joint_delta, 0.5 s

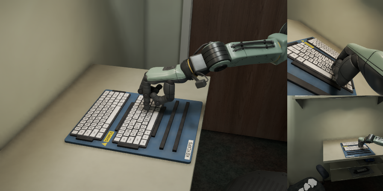R joints -64 3 92 -41 -53 56, 417 463 37, 28 18 -94, 88 35 33, 0, tips 27 53 97, 23 57 149, 8 52 90, -13 48 80. Torso joints 727. Base. Camera -91 1157 537, 53 -70 -47, -80 -61 0

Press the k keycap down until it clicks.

R498509449479529536500t500501500i500499500m500501500r500500500 B500500500
